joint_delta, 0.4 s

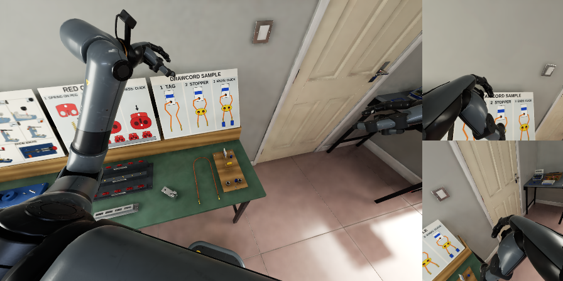R joints 6 60 35 126 -101 88 -102, 459 -254 1240, 29 73 -63, 84 -51 -21, 35, tips 17 7 120, 26 74 109, 6 44 75, -13 40 67. L joints 23 46 12 131 45 -87 78, 573 283 1261, 47 -59 -66, -83 -54 -10, 36, tips 17 -7 120, 26 -74 109, 6 -44 75, -13 -40 66. Torso joints 703. Base. Head 15 49. Camera 126 20 1455, 64 17 -75, 26 -97 0

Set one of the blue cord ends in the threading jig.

R558504425468619552450479t500518488i499491500m500500500r500499500 L511529305530233532584478t500482488i498512500m500500500r500500500
